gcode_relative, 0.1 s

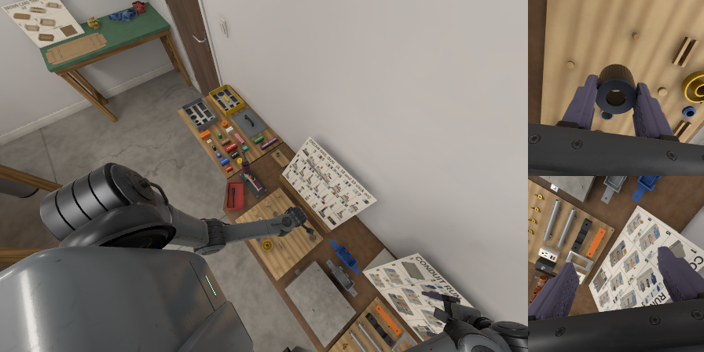R 510 -392 389, 0 0 -100, 74 67 0, 94. L 389 81 98, 0 0 -100, -99 -15 0, 43. Base. Camera 195 48 1054, 24 33 -91, 81 -59 0

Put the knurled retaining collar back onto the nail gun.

T2 G91 G1 X-0.2 Y19.0 Z14.5 A0.0 B0.0 C4.3 S34.0
